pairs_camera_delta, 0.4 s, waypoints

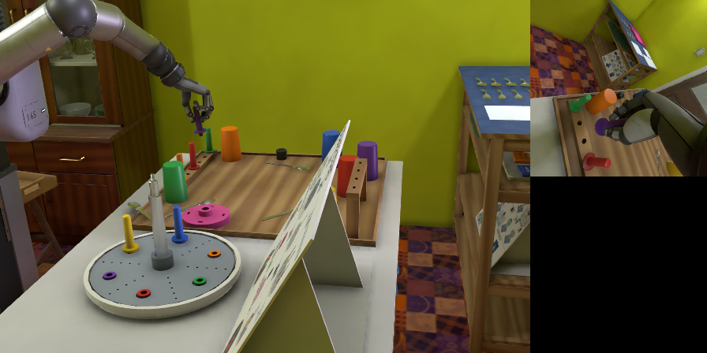R -170 -150 1495, 5 93 37, 96 -15 25, 9, tips 12 26 105, 18 48 105, 3 48 105, -8 34 55. Base. Camera 1336, -4 -93 -37

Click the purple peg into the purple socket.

position x=-22 y=-13 z=-102 rotation rx=+0.7 ry=+11.7 rz=+5.1 grip=-9 thumb thumb_x=+1 thumb_y=+9 thumb_z=-2 index index_x=+0 index_y=-4 index_z=-2 middle middle_x=+1 middle_y=-2 middle_z=-1 ring ring_x=+0 ring_y=+0 ring_z=+0 | base forward=+0 left=+0 turn_left=+0.0
